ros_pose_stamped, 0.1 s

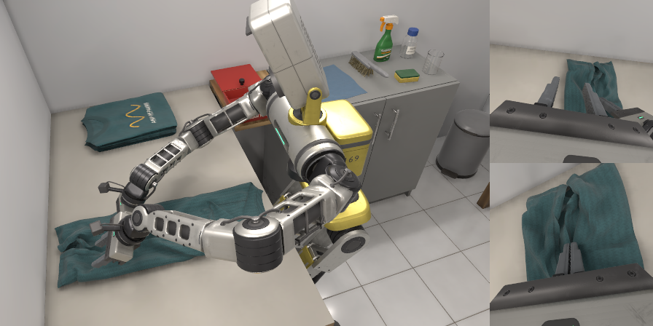R 614 2 819, 56 19 -80, 8 -98 -18, 1. L 630 145 929, 69 -21 -69, -16 -98 13, 46. Base. Camera 415 777 1748, -18 -71 -68, -97 26 -1
right_pose: {position: {x: 0.6145, y: 0.0017, z: 0.8193}, orientation: {x: -0.950, y: -0.012, z: -0.297, w: 0.097}}
right_gripper: {position: 0.0014}
left_pose: {position: {x: 0.6295, y: 0.1453, z: 0.9293}, orientation: {x: 0.918, y: -0.050, z: 0.383, w: 0.093}}
left_gripper: {position: 0.0456}
base: {forward: 0.0000, left: 0.0000, turn_left: 0.000}

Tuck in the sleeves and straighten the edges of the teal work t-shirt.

right_pose: {position: {x: 0.6150, y: -0.0028, z: 0.8120}, orientation: {x: -0.949, y: -0.005, z: -0.294, w: 0.118}}
right_gripper: {position: 0.0008}
base: {forward: 0.0002, left: 0.0000, turn_left: -0.001}
